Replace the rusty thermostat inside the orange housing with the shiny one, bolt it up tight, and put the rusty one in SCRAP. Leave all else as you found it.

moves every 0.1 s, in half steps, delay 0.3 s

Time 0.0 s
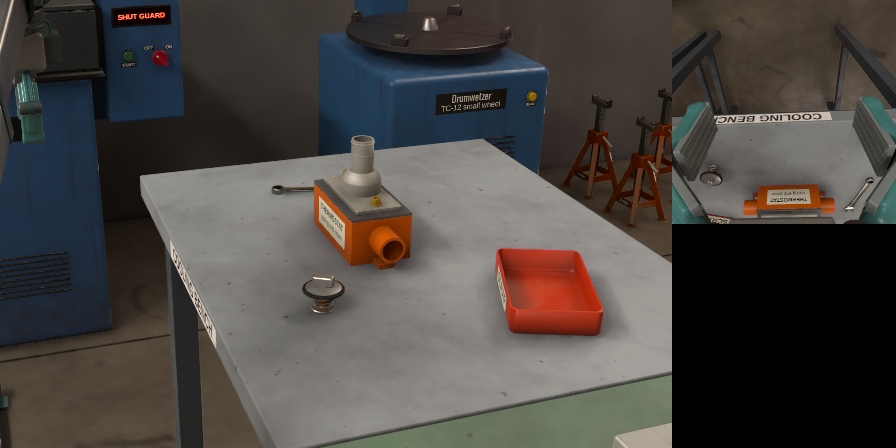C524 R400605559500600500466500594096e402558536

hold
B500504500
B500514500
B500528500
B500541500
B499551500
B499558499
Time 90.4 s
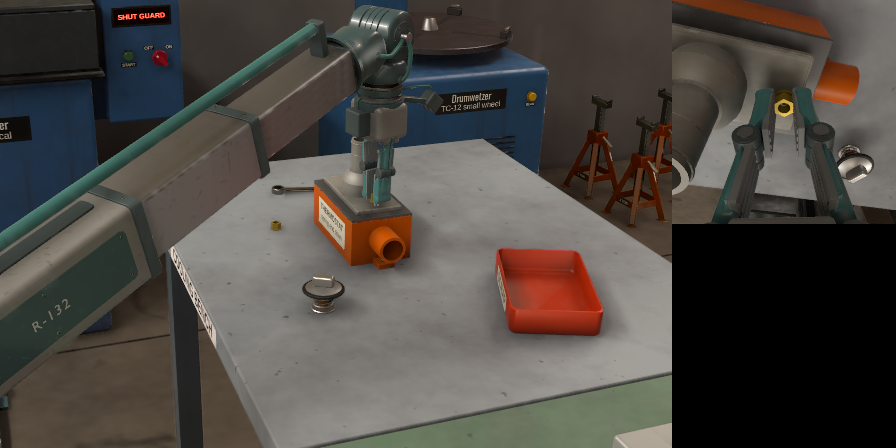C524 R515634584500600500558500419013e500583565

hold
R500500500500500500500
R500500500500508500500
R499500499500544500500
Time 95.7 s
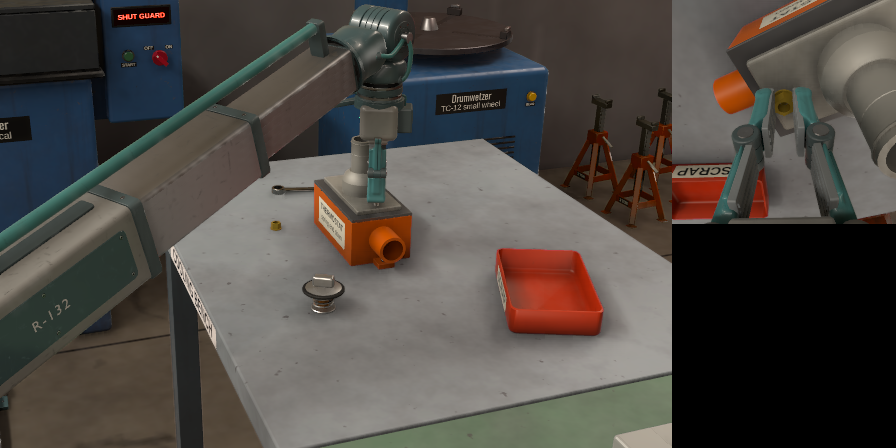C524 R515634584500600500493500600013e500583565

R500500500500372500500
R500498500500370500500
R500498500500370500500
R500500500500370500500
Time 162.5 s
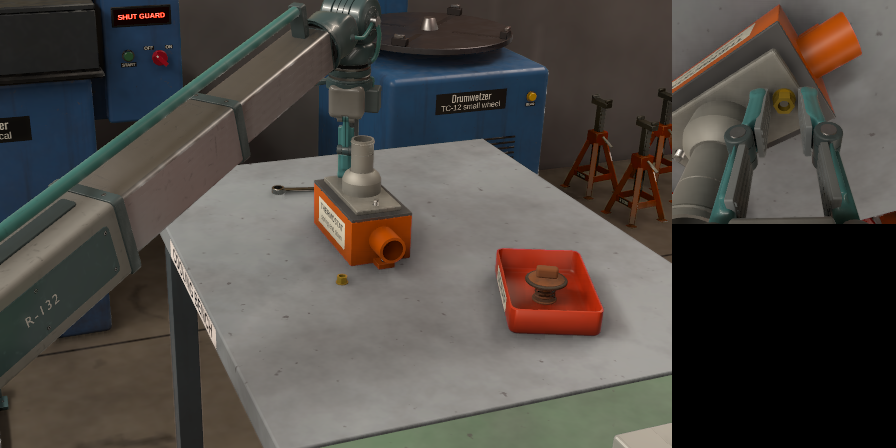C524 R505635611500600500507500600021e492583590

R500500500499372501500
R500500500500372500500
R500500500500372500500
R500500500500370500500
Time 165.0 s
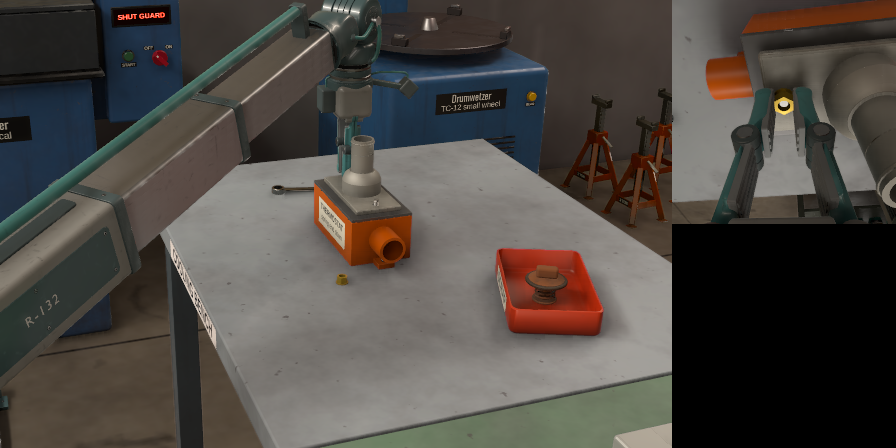C524 R505635611500600499529499404013e492584591

R500500500500546500500
R500500500500588500500
R500500500500616500500
R500500500500626500500
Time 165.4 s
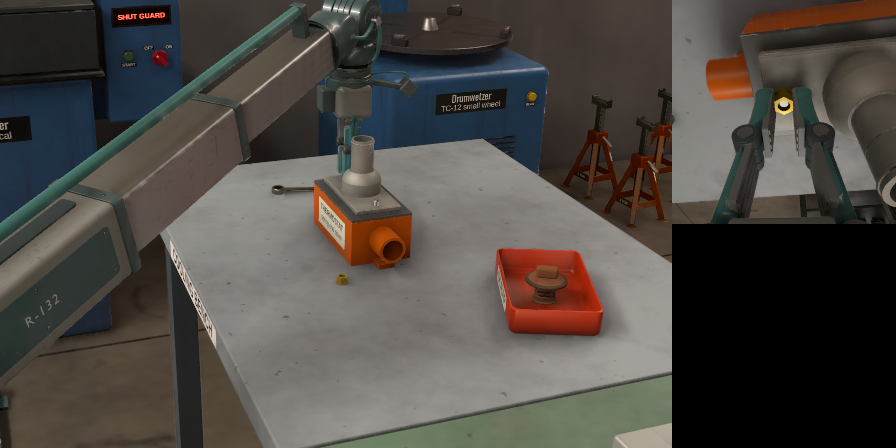C524 R505635611500600500528500404013e492584591

R500500500500628500500
R500500500500630500500
R500500500500630500500
R500500500500628500500
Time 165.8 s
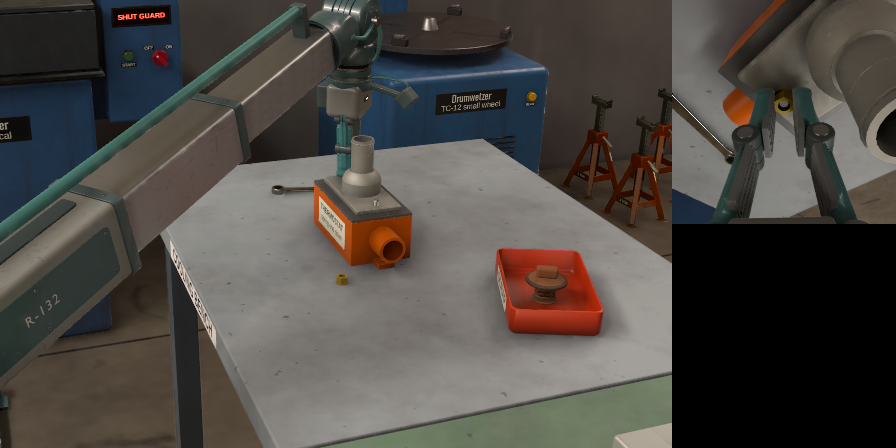C524 R505635611500600500457500410013e493584591

R500500500500628500500
R500500500500628500500
R500500500500630500500
R500500500500630500500
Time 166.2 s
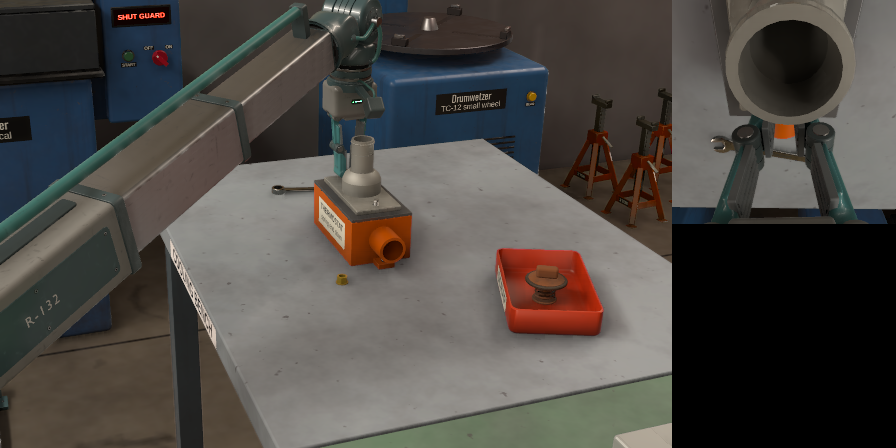C524 R505635611500600500405500468013e493584591

R500500500500630500500
R500500500500628500500
R500500500500628500500
R500500500500630500500
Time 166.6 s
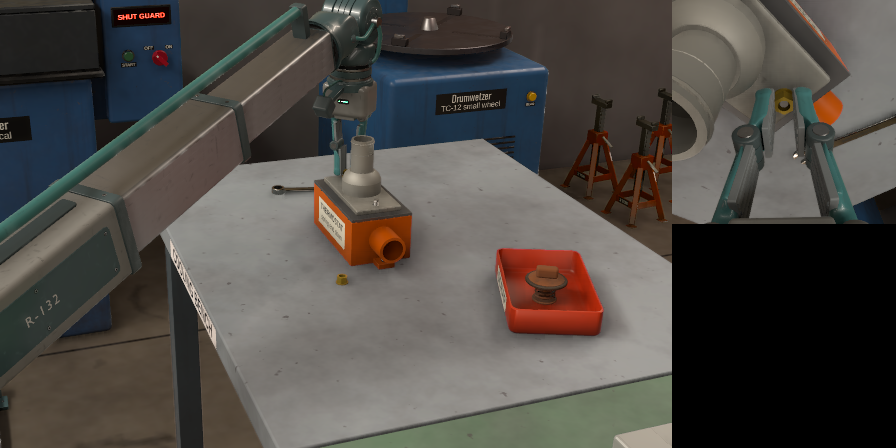C524 R505635611500600500411500547013e493584590

R500500500500630500500
R500500500500630500500
R500500500500630500500
R500500500500630500500
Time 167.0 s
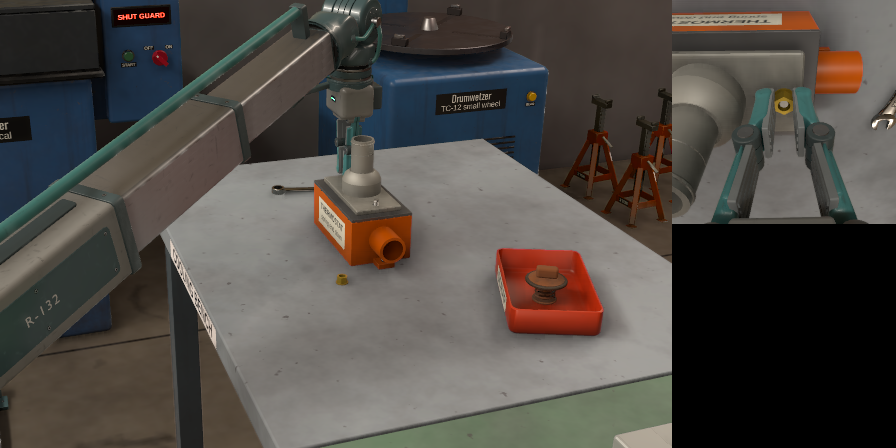C524 R505635611500600500472500596013e492584590

R499500501500632500500
R500500500500632500500
R500500500500632500500
R500500500500630500500
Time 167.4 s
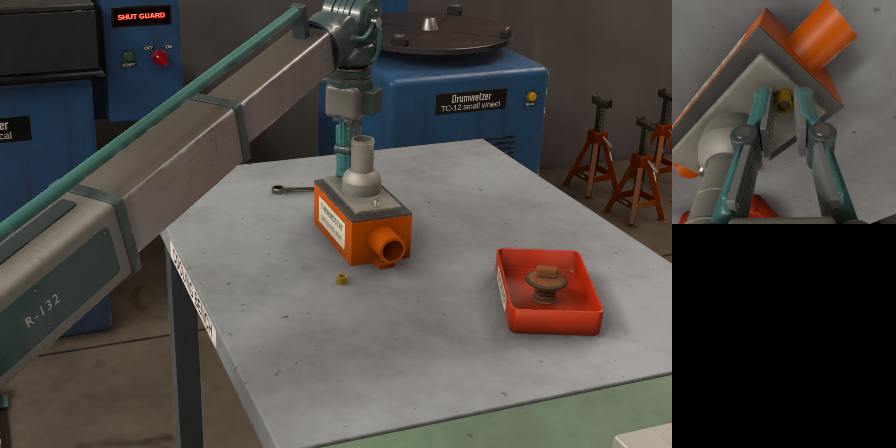C524 R505635611500600500549500587015e492584590

R500500500500630500500
R500500500500624500500
R500500500500588500500
R500500500500546500500
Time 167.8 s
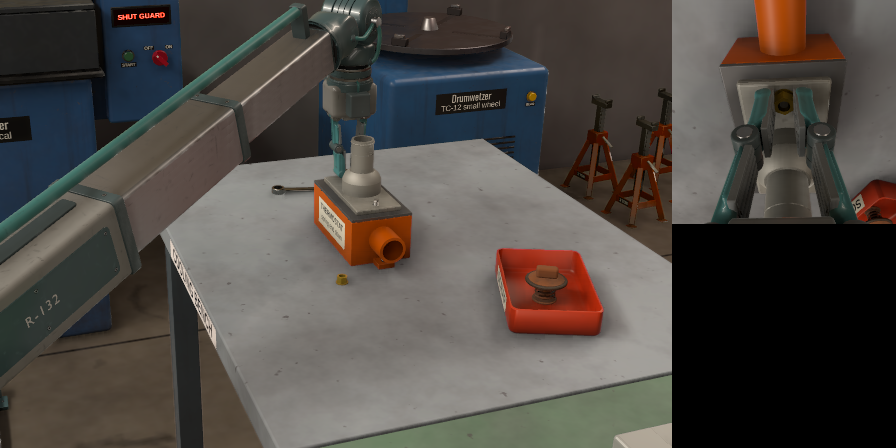C524 R505635611500600500597500525014e492584591

hold
hold
hold
R500500500500500500510
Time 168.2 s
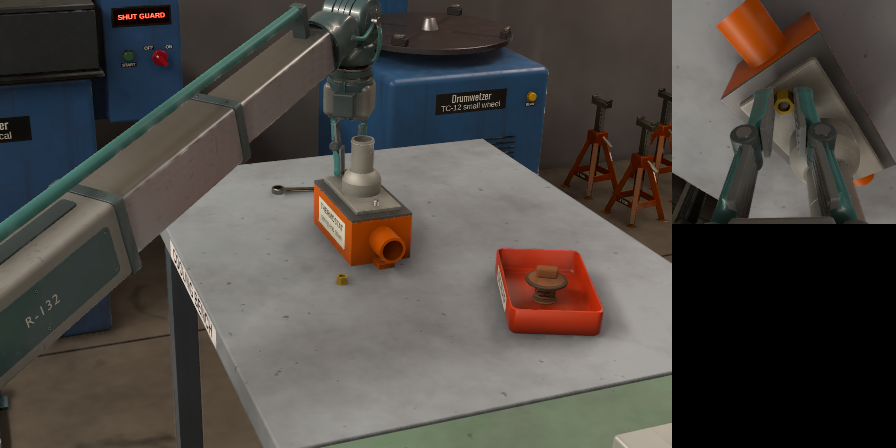C524 R505635611500600500597500477014e492584591

R500500500500500500506
hold
hold
hold
hold
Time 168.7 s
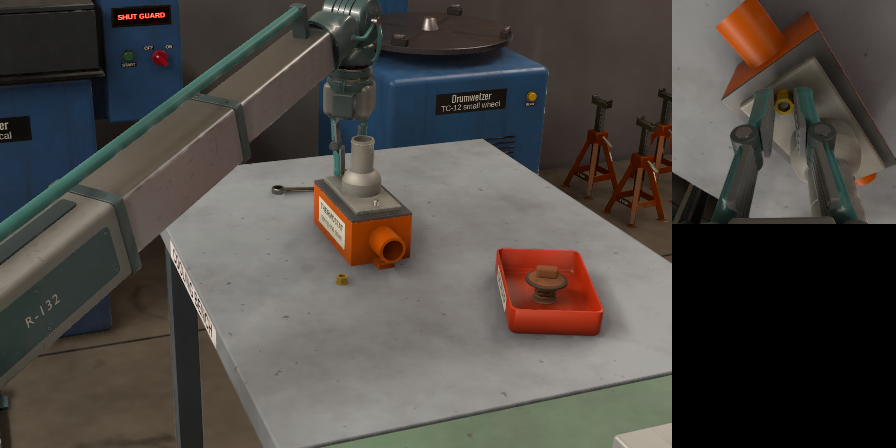C524 R505635611500600500597500477016e492584591

R500500500500492500500
R500500500500456500500
R500500500500414500500
R500500500500384500500
R500500500500374500500
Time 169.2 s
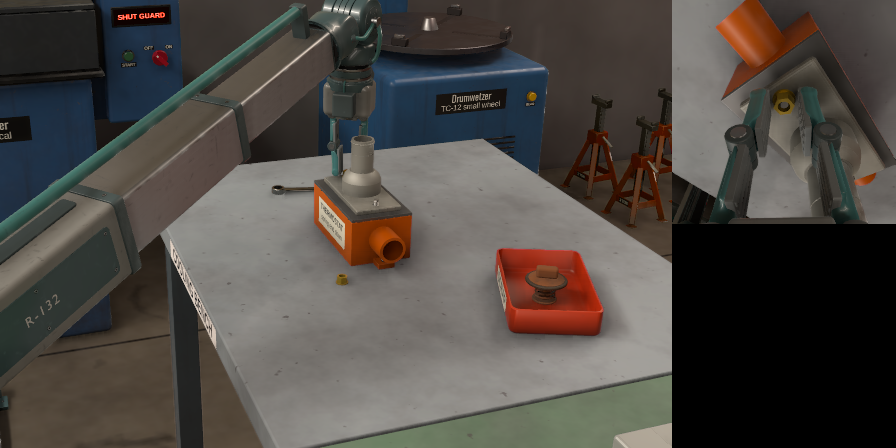C524 R505635611500600500598500478020e492584591

R500500500500372500500
R500500500500370500500
R500500500500370500500
R500500500500370500500
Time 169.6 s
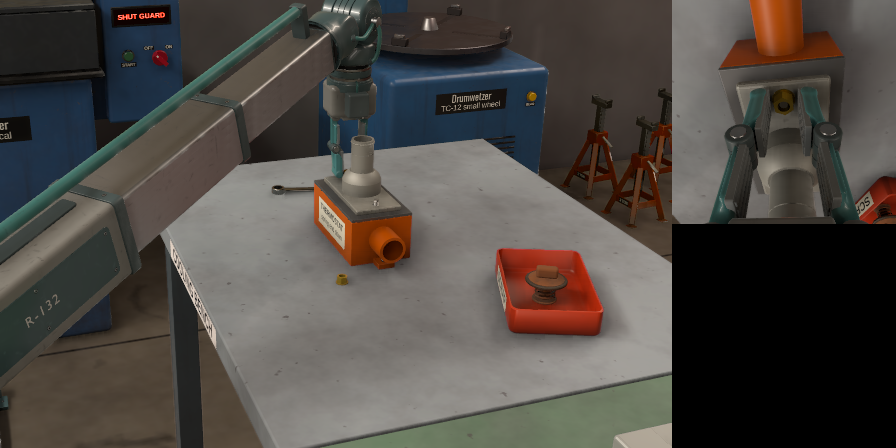C524 R505635611500600500596500529020e492584591

R500500500500372500500
R500500500500372500500
R500500500500372500500
R500500500500372500500
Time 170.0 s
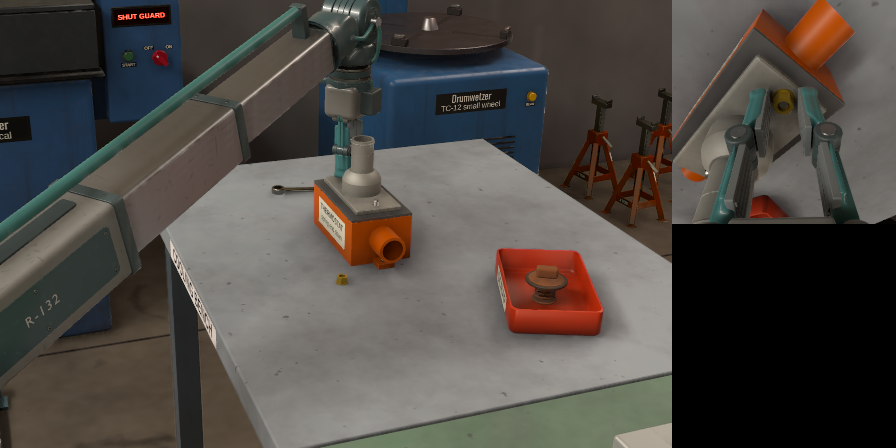C524 R505635611500600500536500593020e492584591

R500500500500372500500
R500500500500370500500
R500500500500370500500
R500500500500370500500
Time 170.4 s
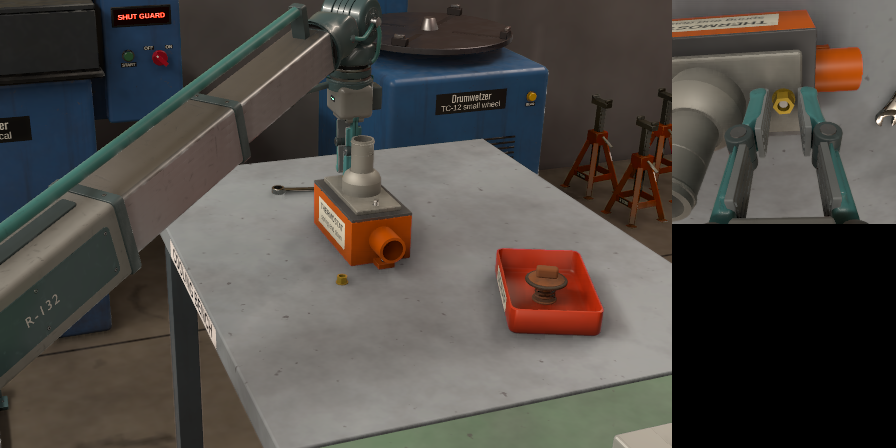C524 R505635611500600500458500591020e492584590

R500500500500372500500
R500500500500372500500
R500500500500372500500
R500500500500372500500
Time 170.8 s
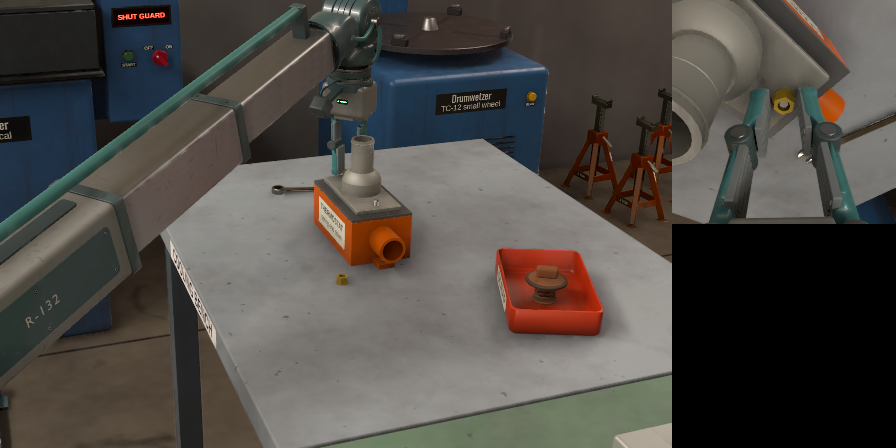C524 R505635611500600500405500532020e492584590

R500500500500370500500
R500500500500370500500
R500500500500370500500
R500500500500380500500
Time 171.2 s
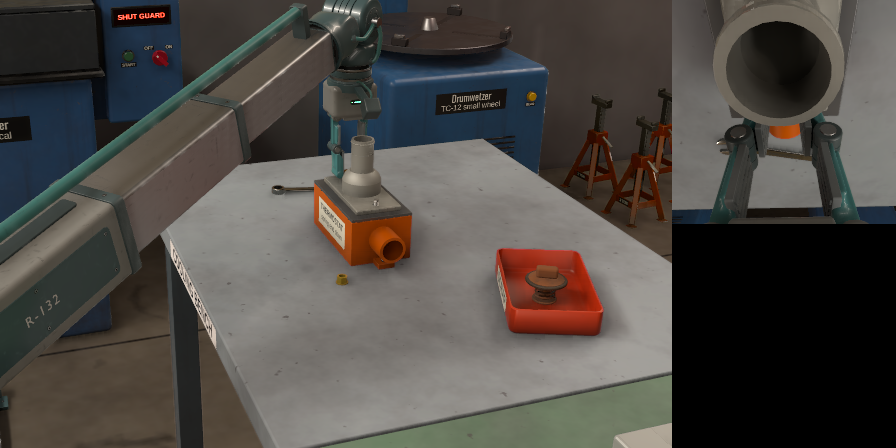C524 R505635611500600500411500455020e493584590

R500500500500416500500
hold
hold
hold
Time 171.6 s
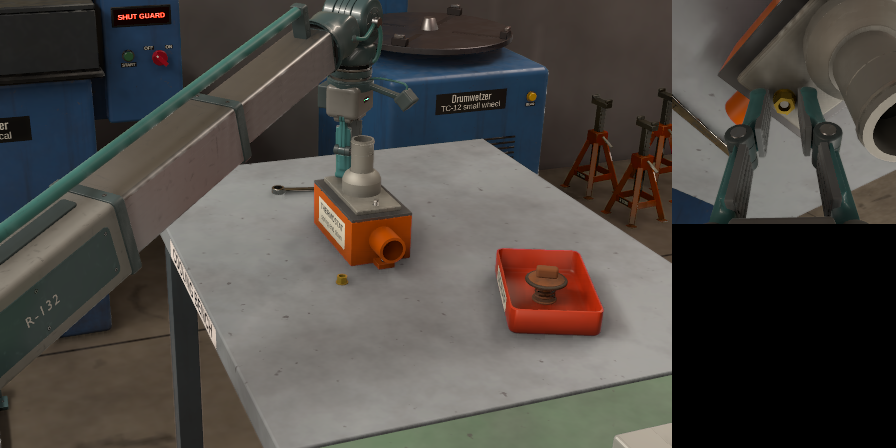C524 R505635611500600500470500405020e493584591

hold
R500500500500500500480
hold
hold
hold
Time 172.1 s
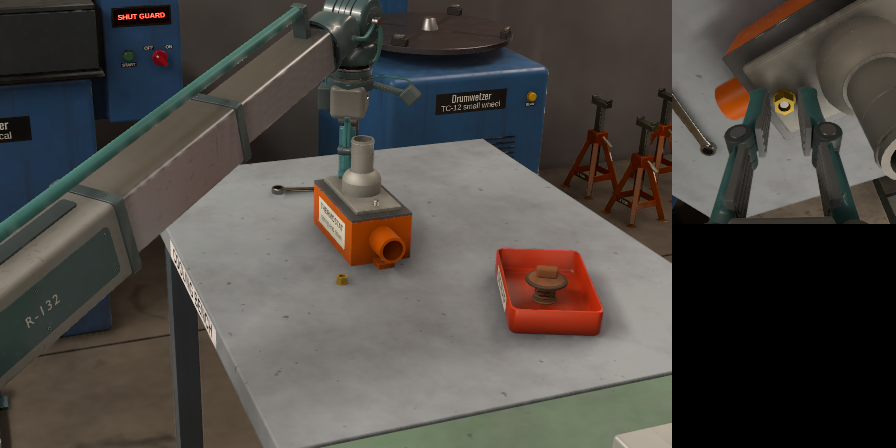C524 R505635611500600500488500401020e493584591

hold
hold
hold
hold
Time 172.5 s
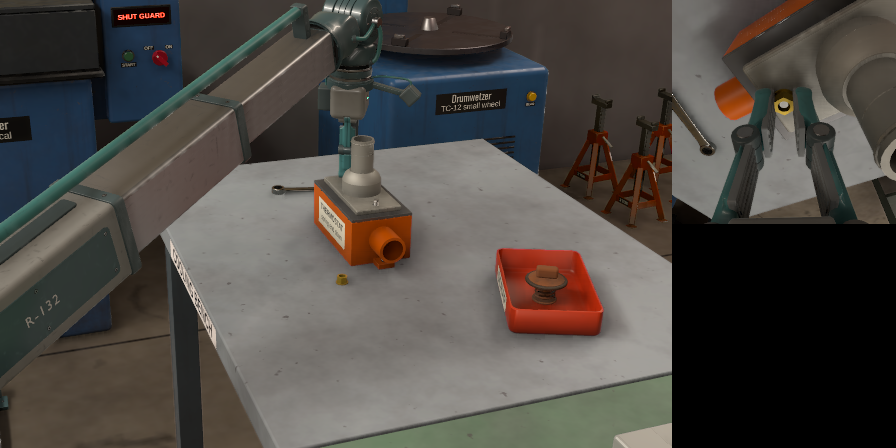C524 R505635611500600500488500401013e493584591

R500500500501524499500
R500500500501566499500
R499500501500606500500
R499500501500626500500
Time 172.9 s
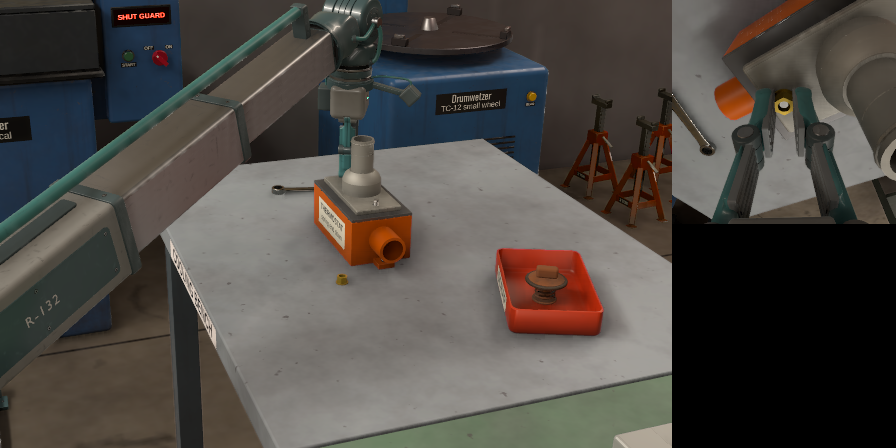C524 R505635611500600500487500401013e493584591

R500500500500632500500
R500500500500632500500
R500500500500630500500
R500500500500630500500
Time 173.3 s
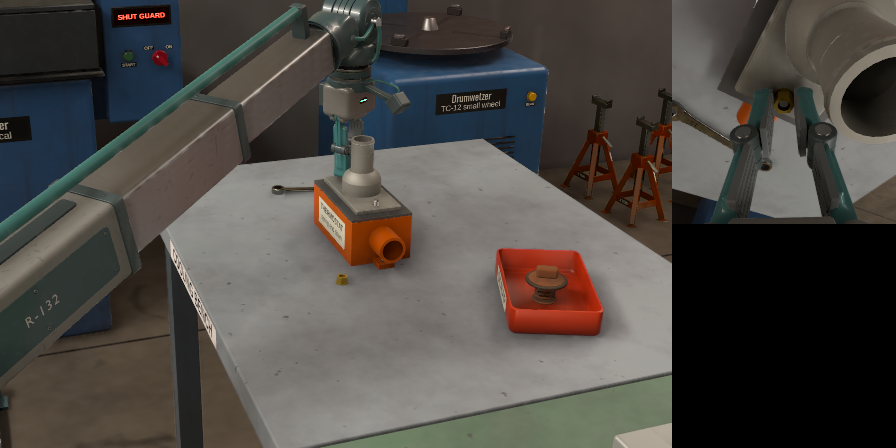C524 R505635611500600500432500426015e492584590

R500502500500630500500
R500502500500632500500
R499502499500632500500
R500502500501632501500
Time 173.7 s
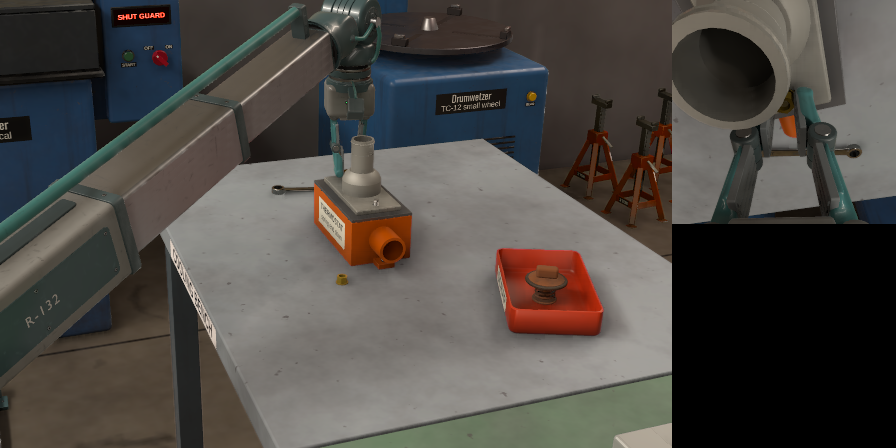C524 R505635612500600500400500497015e492584591

R500500500501630501500
R500500500501630501500
R500500500500632500500
R500500500500632500500
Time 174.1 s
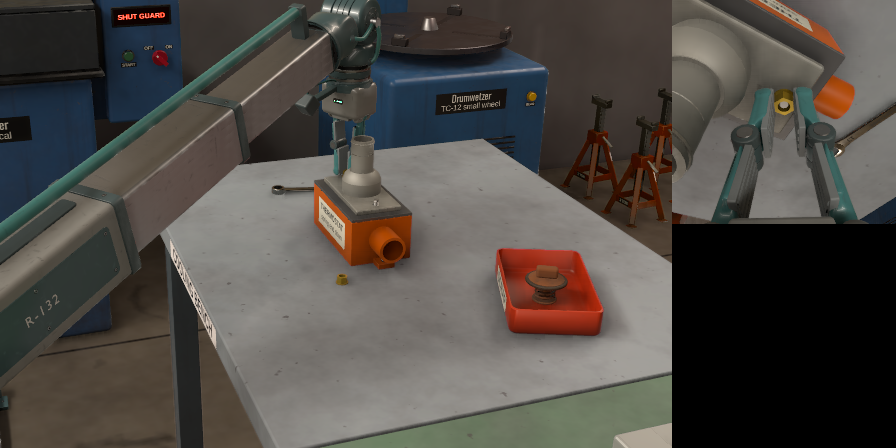C524 R505635611500600500429500570014e492584590

R500500500500630500500
R500500500500630500500
R500500500500630500500
R500500500500632500500
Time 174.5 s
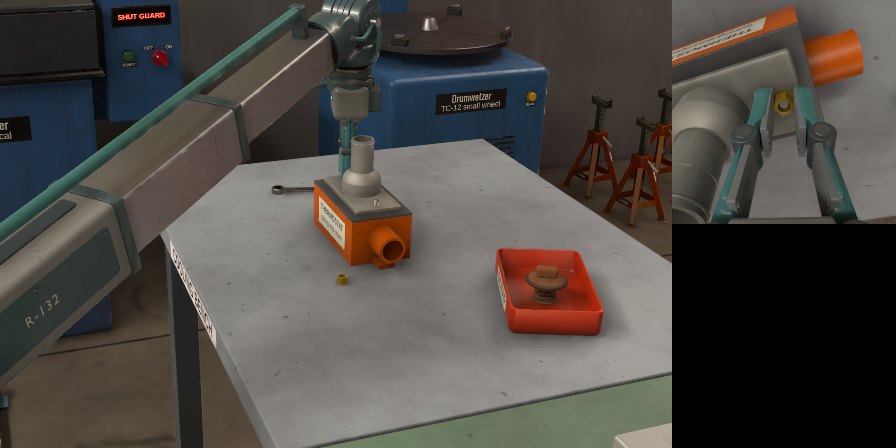C524 R505635611500600500502500600014e492584590

R500500500501632501500
R500500500500630500500
R500500500500630500500
R500500500500630500500
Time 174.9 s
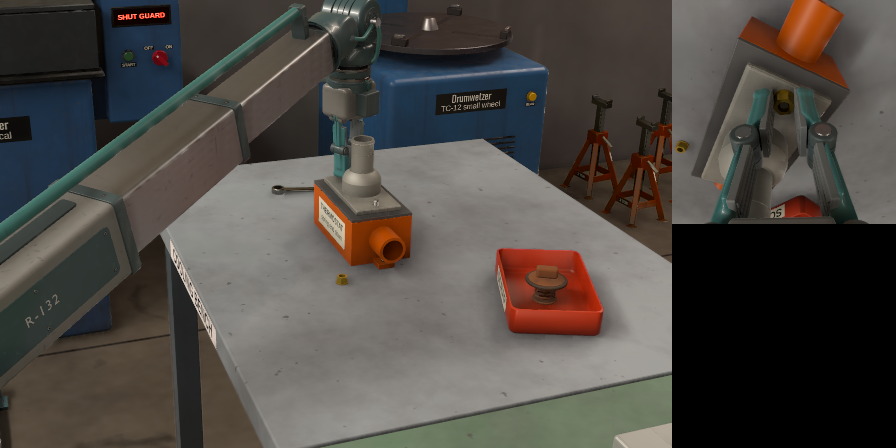C524 R505635611500600500573500568015e492584591

R500500500500606500500
R500500500500564500500
hold
R500500500500508500500
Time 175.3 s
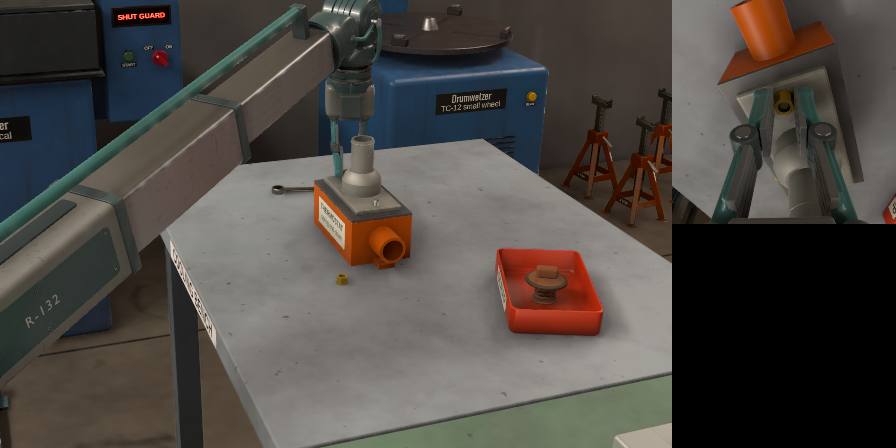C524 R505635611500600500600500496015e492584591

hold
hold
R500500500500500500510
R500500500500500500506
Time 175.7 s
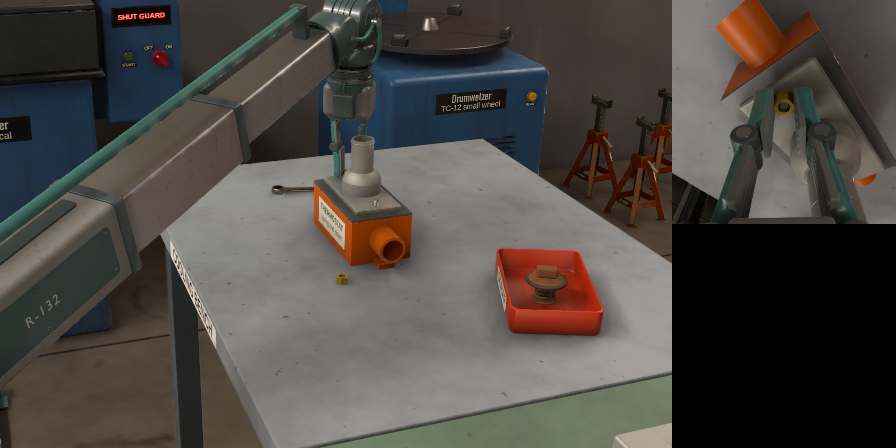C524 R505635611500600500597500477014e492584591

hold
hold
R500484500500496500500
R500456500500490500500
R500428497500478500500
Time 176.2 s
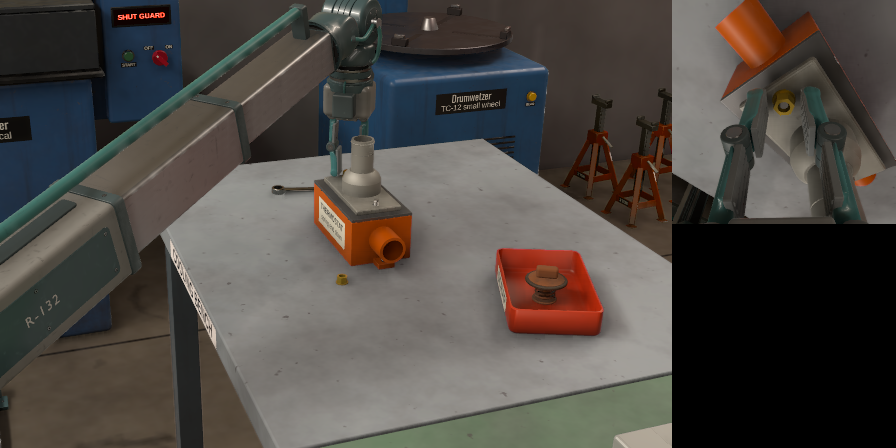C524 R505635611500600500597500477022e492584591

R499414493500466500500
R500410486500458500500
R500412477500454500500
R497420463500454500500
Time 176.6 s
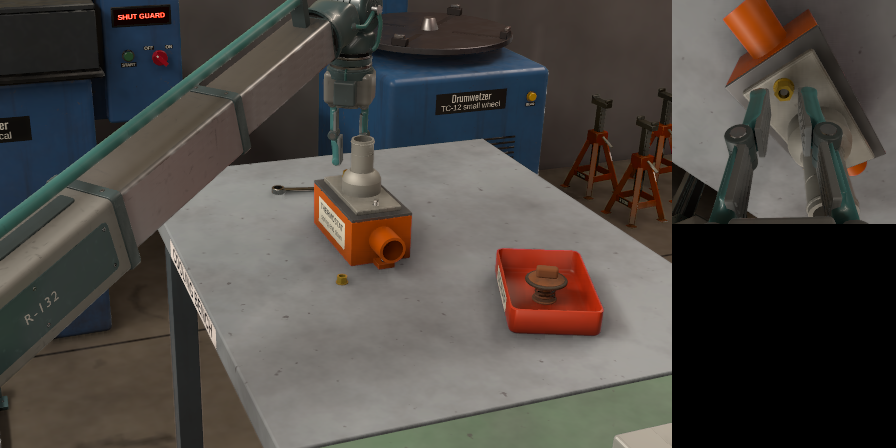C524 R505628611500600500599500483020e493578591

R497434446500454500500
R497456429500454500500
R497484418500454500500
R497508415500454500500
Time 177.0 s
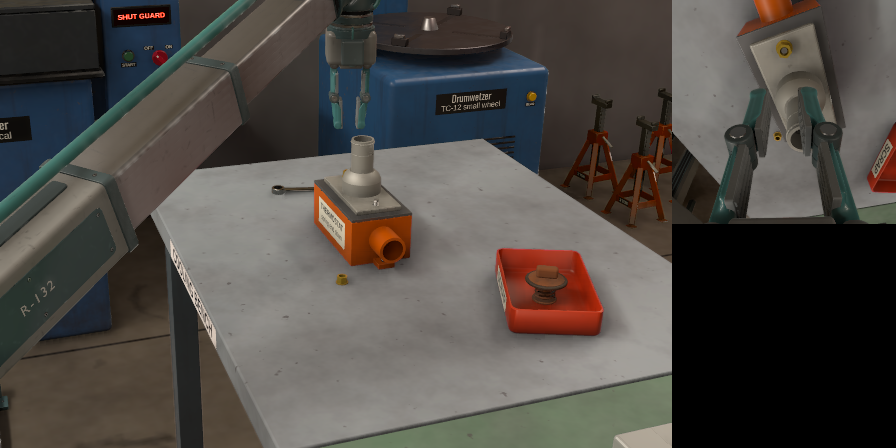C524 R505614608500600500600500507020e492564587

R497530415500454500500
R497542421500454500500
R499552425499454501500
R497558429497454500500
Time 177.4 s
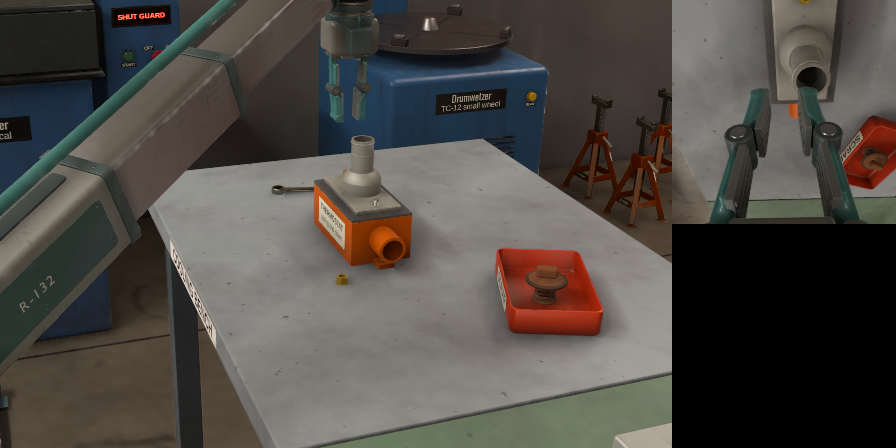C524 R504608594500600501592500539020e491560574

R499562434499454499500
R499566436500454500500
R499568439500454500500
R497574446500452500500
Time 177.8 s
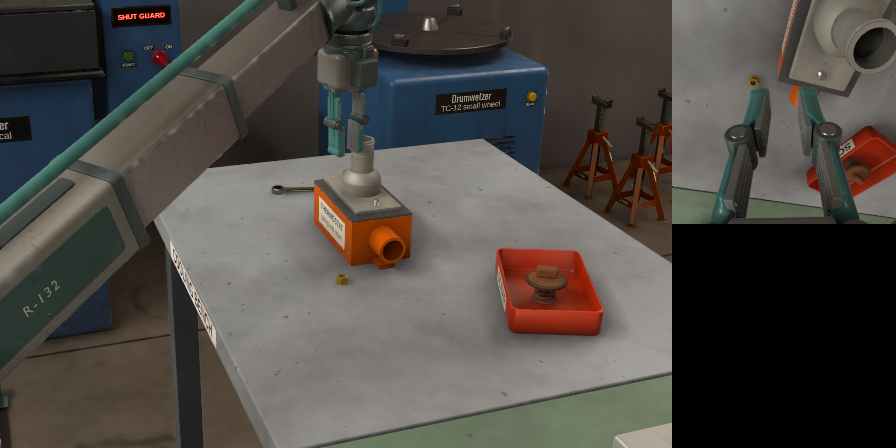C524 R503616580500600500577500564020e490568561

R497576449500452500500
R499578456500454500500
R500578466500458500500
R499562479500442500500
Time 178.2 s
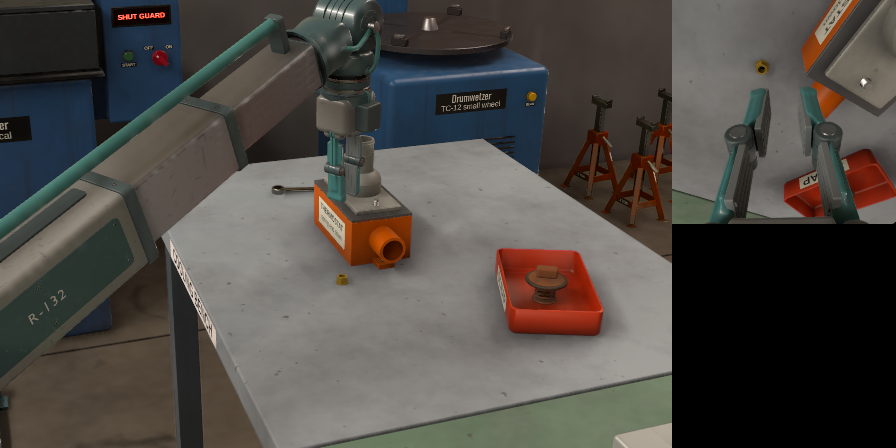C524 R503629569500600500555500583020e489580550

R499536490500416500500
R500512497500392500500
R500502500500380500500
R500500500500374500500
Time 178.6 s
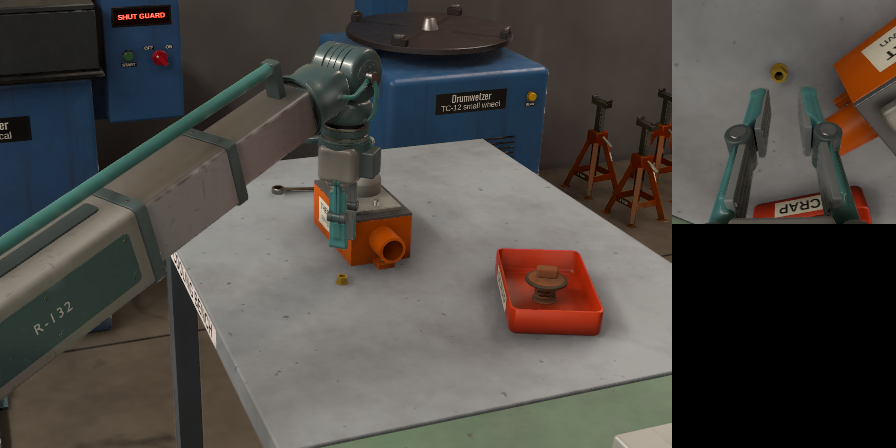C524 R503643562500600500528500596020e488592543

R500500500500374500500
R500500500500374500500
R500498500500374500500
R500500500500374500500
